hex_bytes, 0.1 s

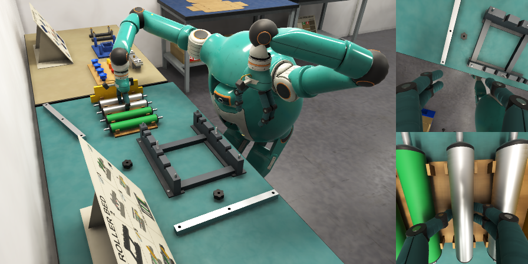R -305 736 1266, 0 100 0, -44 0 90, 31, tips 0 -23 145, 12 26 146, -12 25 146. L 169 492 821, 0 100 0, -65 0 76, 78, tips 0 52 146, 12 -43 147, -12 -43 147. Base. Camera 765, 1 56 83, 100 -2 0

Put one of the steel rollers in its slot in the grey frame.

800800800800800800DFE8008008008008008008008008007EB79184E80080080085F8007D780080082B80080082B800800800800
